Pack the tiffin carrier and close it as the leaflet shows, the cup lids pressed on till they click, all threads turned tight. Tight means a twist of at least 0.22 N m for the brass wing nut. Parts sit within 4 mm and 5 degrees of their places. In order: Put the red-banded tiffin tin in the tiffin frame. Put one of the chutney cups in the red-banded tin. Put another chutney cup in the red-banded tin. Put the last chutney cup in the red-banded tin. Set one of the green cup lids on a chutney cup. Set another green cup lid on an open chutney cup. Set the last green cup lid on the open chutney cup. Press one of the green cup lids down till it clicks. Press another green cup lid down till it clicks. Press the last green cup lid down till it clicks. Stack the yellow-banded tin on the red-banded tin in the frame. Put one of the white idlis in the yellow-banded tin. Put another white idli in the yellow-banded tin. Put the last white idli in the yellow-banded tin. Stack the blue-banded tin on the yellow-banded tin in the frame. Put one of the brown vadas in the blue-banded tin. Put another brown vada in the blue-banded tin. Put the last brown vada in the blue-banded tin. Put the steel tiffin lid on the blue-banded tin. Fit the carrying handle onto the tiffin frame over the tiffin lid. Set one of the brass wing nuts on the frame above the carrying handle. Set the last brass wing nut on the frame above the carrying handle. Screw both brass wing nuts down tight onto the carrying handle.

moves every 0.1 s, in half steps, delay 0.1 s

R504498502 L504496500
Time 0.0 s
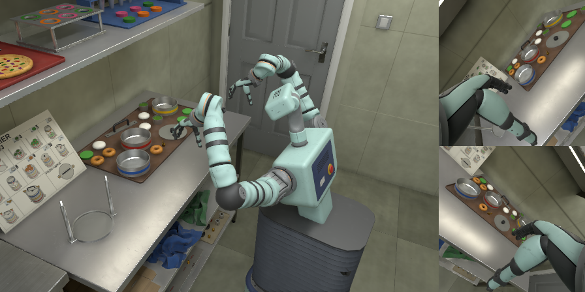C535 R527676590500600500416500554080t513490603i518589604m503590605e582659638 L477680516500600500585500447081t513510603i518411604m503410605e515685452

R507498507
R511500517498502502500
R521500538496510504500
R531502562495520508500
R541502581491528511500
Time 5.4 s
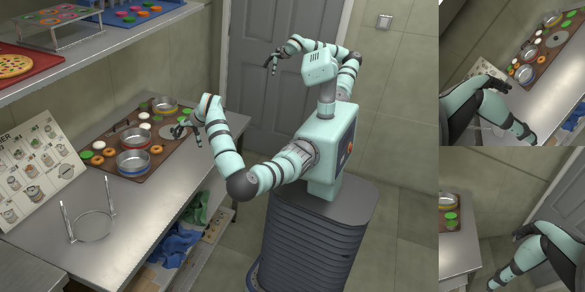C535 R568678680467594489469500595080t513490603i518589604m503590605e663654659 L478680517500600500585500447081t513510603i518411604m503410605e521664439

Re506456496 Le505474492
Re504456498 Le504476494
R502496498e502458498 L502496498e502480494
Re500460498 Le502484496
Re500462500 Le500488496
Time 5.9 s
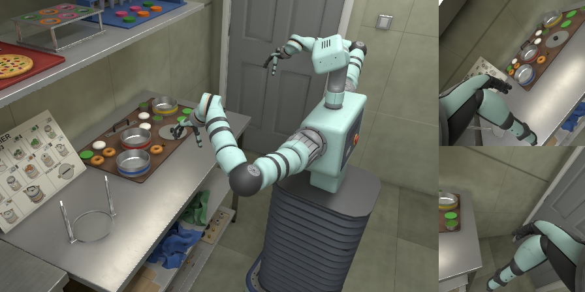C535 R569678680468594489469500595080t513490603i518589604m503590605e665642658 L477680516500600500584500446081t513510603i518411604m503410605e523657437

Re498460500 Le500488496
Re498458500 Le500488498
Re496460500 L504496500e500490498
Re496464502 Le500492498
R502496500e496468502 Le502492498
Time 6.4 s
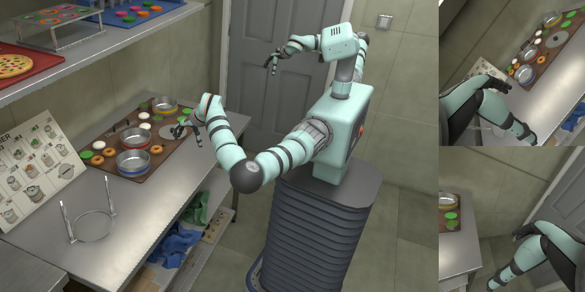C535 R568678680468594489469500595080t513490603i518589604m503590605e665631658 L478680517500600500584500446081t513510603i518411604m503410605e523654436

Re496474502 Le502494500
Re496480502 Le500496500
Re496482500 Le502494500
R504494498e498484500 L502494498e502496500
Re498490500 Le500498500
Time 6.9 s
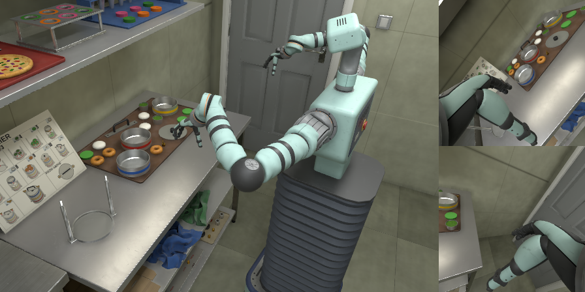C535 R568679680468594489469500595080t513490603i518589604m503590605e664624659 L478680516500600500584500446081t513510603i518411604m503410605e523652436

hold
R502496500e498496500 Le500498500
hold
hold
hold
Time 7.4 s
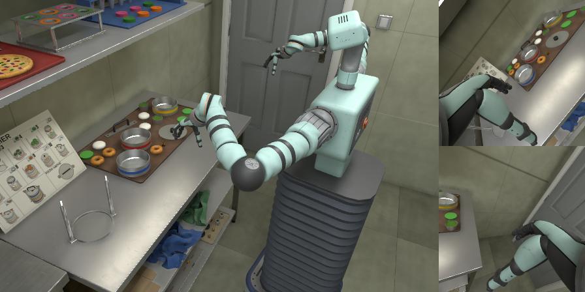C535 R569678680467594489469500595080t513490603i518589604m503590605e664622659 L478680516500600500585500447081t513510603i518411604m503410605e524651436

hold
B501500499
B507502491
B517506476
B529510461
B540513448
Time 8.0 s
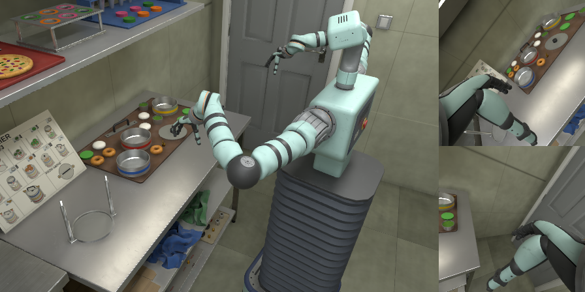C535 R572678682466594491472500596080t513490603i518589604m503590605e664622658 L475679521499600500583501444081t513510603i518411604m503410605e516651440

B547515439
B550516434
B549515434
B545514440
B538512449
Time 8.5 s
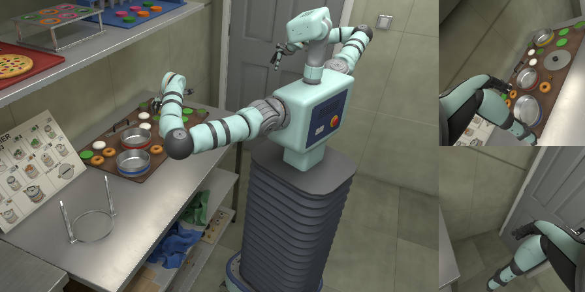C535 R578678697466594498495500600080t513490603i518589604m503590605e665622651 L447681563501600500567499426081t513510603i518411604m503410605e471651473

B528509462
B517505478
hold
hold
L507494493
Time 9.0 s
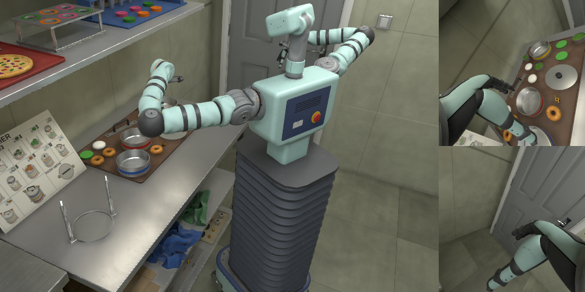C535 R585678704466594502507500600080t513490603i518589604m503590605e667622647 L439680588500600500558499418081t513510603i518411604m503410605e452651495

hold
hold
hold
hold
hold
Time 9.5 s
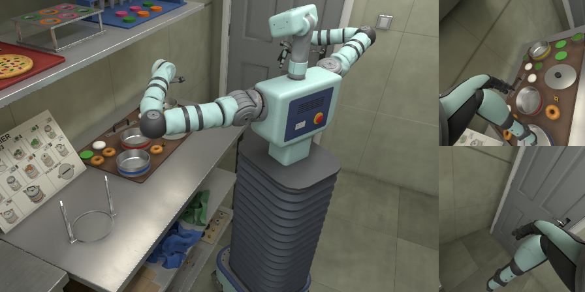C535 R586678703466594502507500600080t513490603i518589604m503590605e666622648 L440680587500600500558500418081t513510603i518411604m503410605e452651495

hold
hold
L502500500t500496501i500504501m500504500
L496506506t500490501i500510501m500510500
L489526513502502502500t500489501i500512501m500512500
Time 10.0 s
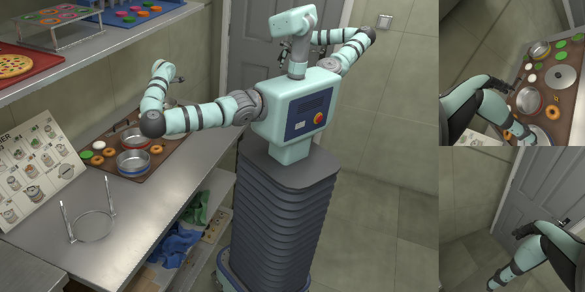C535 R586678703466594503507500600080t513490603i518589604m503590605e666622648 L440680587500600500558500418081t513510603i518412605m503411605e451651495

L483550517504502506500t500487500i500512500m500512500
L475572518507498509500t500489500i500511500m500512500
L470586521509498511500t500488500i500511500m500512500
L463590519511502513500t500487500i500511500m500512500
L457592517513506513500t500495500i500502500m500501500
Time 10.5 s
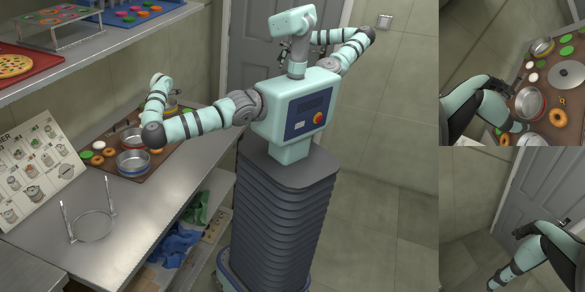C535 R586678703466594502507500600080t513490603i518589604m503590605e666622648 L434696592494600504558507419050t513492605i518430606m504429605e452666498

L451592514515514507500t501482497i500510498m500505499e530578500
L447590510514522503500t500499500i500504500m500504500
L448580506512520503500t500498500
L454566502508514503500t500499500i500501500m500501500
L466546499506508504500t501482495i500511497m500505498
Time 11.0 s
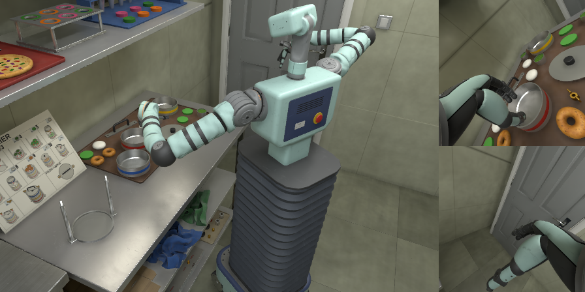C535 R586678703466594502507500600080t513490603i518589604m503590605e666622648 L420722597491598517545519413030t513481604i518439605m504438605e458684499

L480526498t500501500i500501500m500501500
L494510498i500498501
Lm500499501
hold
hold
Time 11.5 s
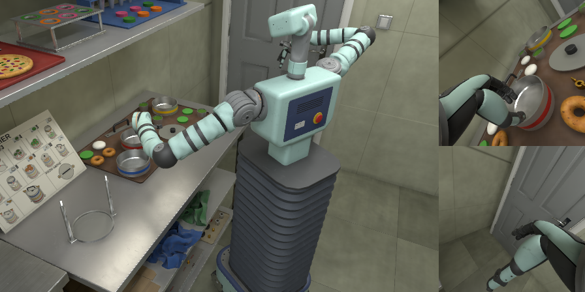C535 R586678703466594502507500600080t513490603i518589604m503590605e666622648 L415729597490597520542522412028t513480604i518441605m504439605e459686501

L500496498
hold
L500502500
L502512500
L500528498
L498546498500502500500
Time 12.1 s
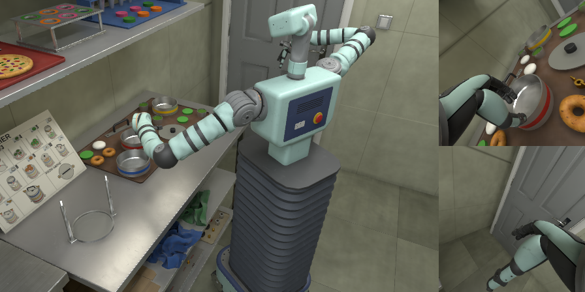C535 R586678703466594502507500600080t513490603i518589604m503590605e666622648 L415732597490597520542522412030t513482604i518440606m504439605e459687502

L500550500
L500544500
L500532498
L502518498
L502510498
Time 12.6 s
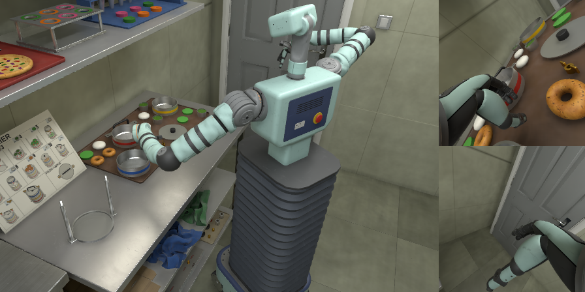C535 R586678703466594502507500600080t513490603i518589604m503590605e666622648 L414744597491597520541522412030t513482604i518440606m504439605e462692504

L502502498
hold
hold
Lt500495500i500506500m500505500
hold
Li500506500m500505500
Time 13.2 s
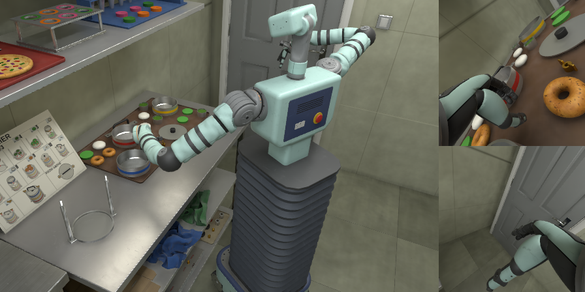C535 R586678703466594502507500600080t513490603i518589604m503590605e666622648 L414745597491597520541522412026t513480604i518442606m504441605e462693505

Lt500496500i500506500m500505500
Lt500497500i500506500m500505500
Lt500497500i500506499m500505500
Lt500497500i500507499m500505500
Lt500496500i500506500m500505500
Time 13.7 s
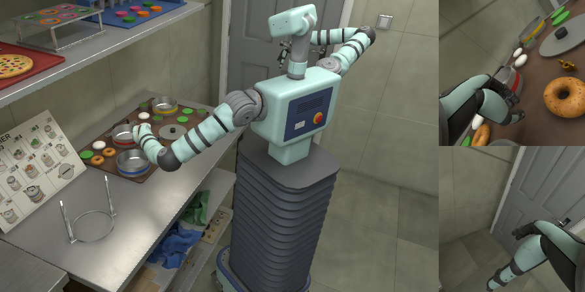C535 R586678703466594502507500600080t513490603i518589604m503590605e666622648 L414745597491597520541522412013t513475604i518451605m504449605e462693505

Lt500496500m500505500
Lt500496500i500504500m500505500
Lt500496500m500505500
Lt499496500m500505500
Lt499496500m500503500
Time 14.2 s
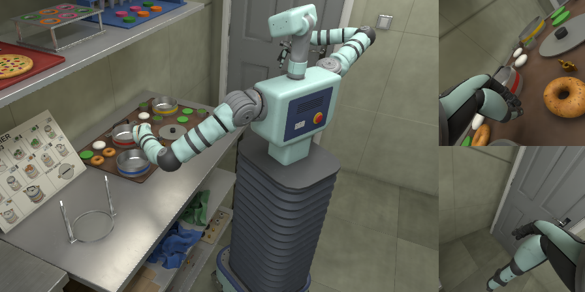C535 R586678703466594502507500600080t513490603i518589604m503590605e666622648 L414745597491597520541522412001t513470604i518457605m504456605e462693505

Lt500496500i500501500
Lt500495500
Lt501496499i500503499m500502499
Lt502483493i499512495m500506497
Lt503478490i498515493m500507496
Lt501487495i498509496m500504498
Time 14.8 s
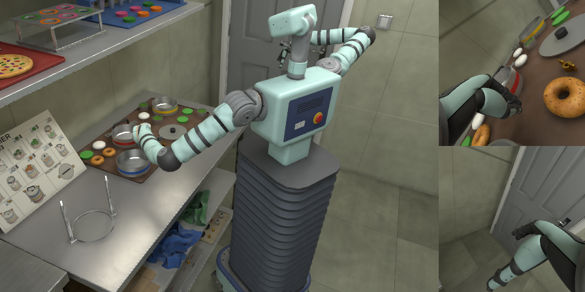C535 R586678703466594502507500600080t513490603i518589604m503590605e666622648 L414745597491597520541522412000t513465604i519458605m503459605e462693505

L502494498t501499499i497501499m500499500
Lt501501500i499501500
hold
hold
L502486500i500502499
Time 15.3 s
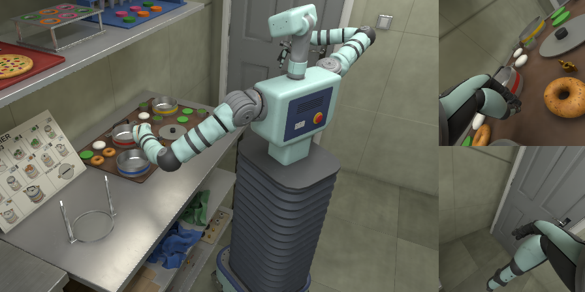C535 R586678703466594502507500600080t513490603i518589604m503590605e666622648 L414745597491597520541522412000t512464603i518458606m503459605e462693505

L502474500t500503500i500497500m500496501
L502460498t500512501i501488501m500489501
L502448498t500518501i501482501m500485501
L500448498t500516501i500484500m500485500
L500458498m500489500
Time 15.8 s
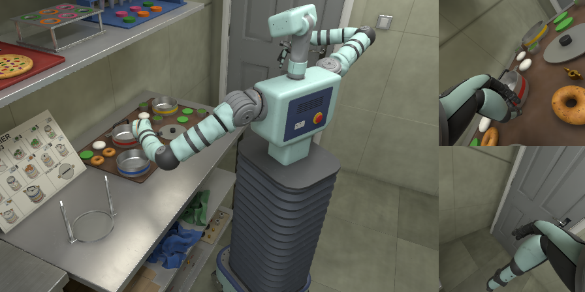C535 R586678703466594502507500600080t513490603i518589604m503590605e666622648 L415737597490597520541522412010t512473604i519449606m503450605e460689503

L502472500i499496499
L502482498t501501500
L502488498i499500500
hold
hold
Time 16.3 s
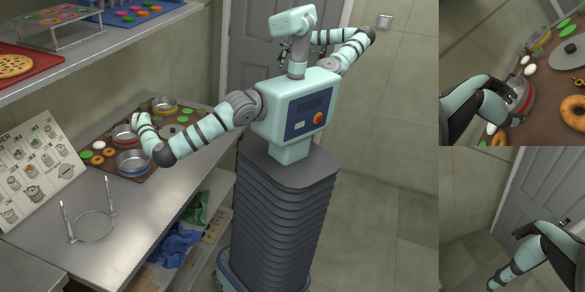C535 R586678703466594502507500600080t513490603i518589604m503590605e666622648 L415730597491597520541522412030t512482605i518439605m503440605e459686501

hold
L496492506502494500500
L489488517502484500500
L479492536500466500500
L470496553500452500500
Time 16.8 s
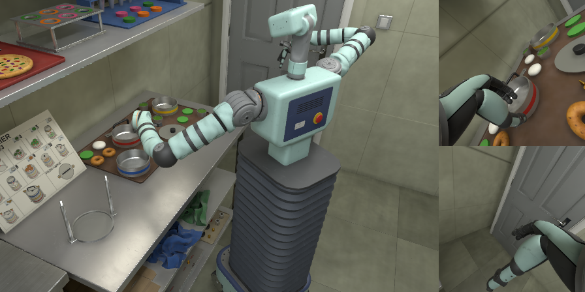C535 R586678703466594503507500600080t513490603i518589604m503590605e666622648 L412729600489597520549523416030t513482605i518439606m503440605e459687503

L472500546500460502500
L478500532500476502500
L489498513500488502500
hold
hold
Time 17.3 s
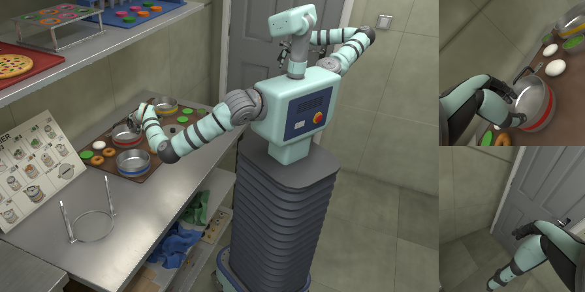C535 R586678704466594502507500600080t513490603i518589604m503590605e666622648 L406729609484597516569523431030t513482605i518439606m503440605e460695518

L502498498500500500500
L502500500
L502508500
L500520500
L500538498
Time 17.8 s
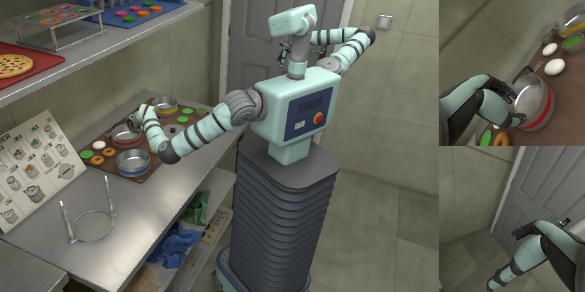C535 R586678704466594502507500600080t513490603i518589604m503590605e666622648 L407731609484597516569523431030t513482605i518439606m503440605e461695518

L502550498
L502548498
L502538498
L502524498
L500514498
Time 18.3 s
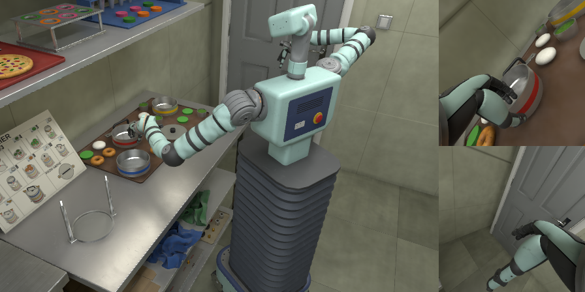C535 R586678703466594502507500600080t513490603i518589604m503590605e666622648 L407744609484597516569523431030t513482605i518439606m503440605e464699520

hold
L502498500
Lt500497500i500504500m500503500
Lt500494500i500506500m500505500
Li500506500m500505500
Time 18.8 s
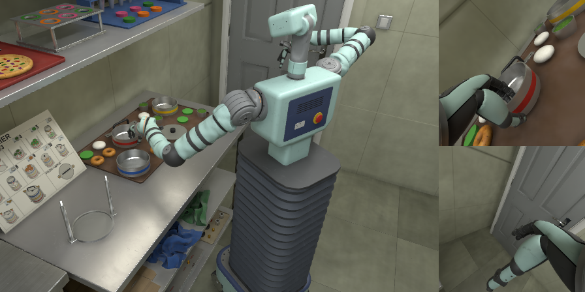C535 R586678703466594502507500600080t513490603i518589604m503590605e666622648 L407745609484597516569523431027t513481605i518441606m503441605e464700521

Lt500495500i500506500m500505500
Lt500496500i500506500m500505500
Lt500496500i500506500m500505500
Lt500495500i500507500m500506500
Lt500495500i500507500m500506500
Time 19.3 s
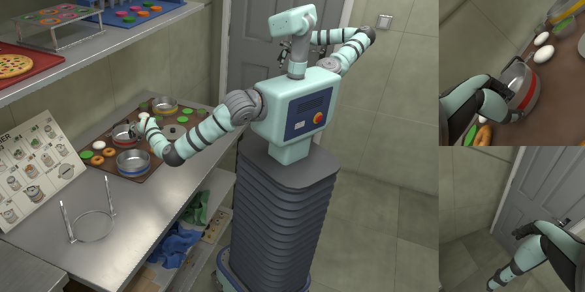C535 R586678703466594502507500600080t513490603i518589604m503590605e666622648 L407745609484597516569523431012t513474605i518450606m503448605e464700521

Lt500495500i500507500m500506500
Lt500495500m500506500
Lt500495500i500504499m500505500
Lt500493497i499507497m501503498
Lt503477489i498517492m501506495
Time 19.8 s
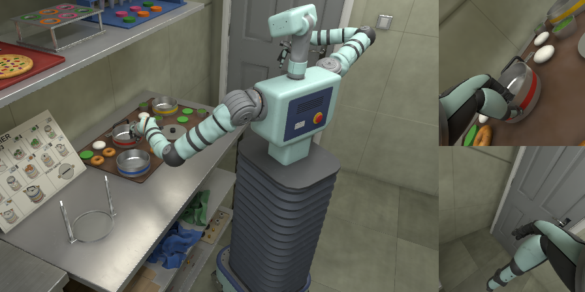C535 R586678703466594502507500600080t513490603i518589604m503590605e666622648 L407745609484597516569523431000t513469605i518457606m503456606e464700521

Lt505464477i497525485m501511492
Lt507460473i497526483m501512493
L502494498m500513493
L502484498t507463475m500513492
L500472498m501514492
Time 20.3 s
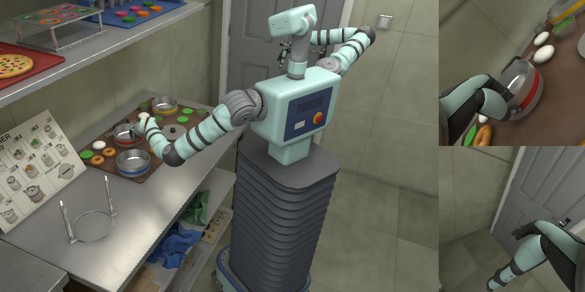C535 R586678703466594502507500600080t513490603i518589604m503590605e666622648 L407745609484597516569523431000t512466603i518459605m504456605e464700521

L500448498
L502426494500496500500
L505410482502490500500
R502498498 L507404465502484502500
L507414441500480502500
